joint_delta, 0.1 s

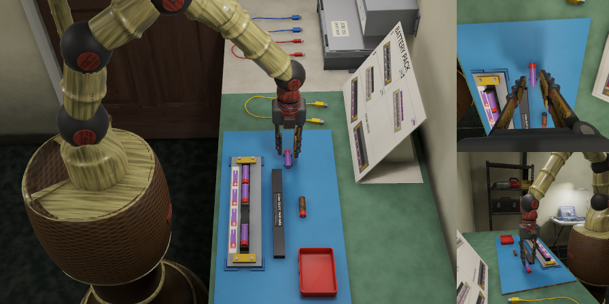R joints -19 16 36 93 0 36 106, 541 180 69, 0 0 -100, 100 6 0, 33. Torso joints 267. Camera 556 -970 1320, -11 67 -74, 99 10 -6

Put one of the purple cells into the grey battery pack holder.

R499514506493500486501497
